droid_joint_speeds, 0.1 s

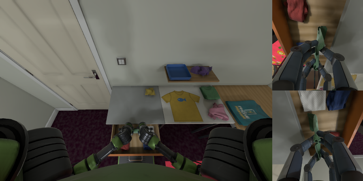R joints -52 -28 114 -33 -57 -115, 277 -35 880, 3 14 -99, -100 -2 -3, 0, tips 0 -7 147, 12 5 147, -12 8 148. L joints -51 -29 115 -33 -56 -114, 276 43 880, 4 -14 -99, 100 1 4, 0, tips 0 7 147, 12 -7 148, -12 -8 149. Torso joints 765. Base. Head 0 55. Camera 103 0 1760, 57 0 -82, 0 -100 0

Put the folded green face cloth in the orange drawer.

[-0.40, -0.09, -0.13, -0.24, -0.06, 0.53, 1.00, 0.000, 0.000, 0.000, 0.000, 0.000, 0.000, 0.000, 0.000, 0.000, -0.42, -0.08, -0.15, -0.25, -0.07, 0.56, 1.00, 0.000, 0.000, 0.000, 0.000, 0.000, 0.000, 0.000, 0.000, 0.000, 0.000, 0.000, 0.000, 0.00, 0.00, 0.00]
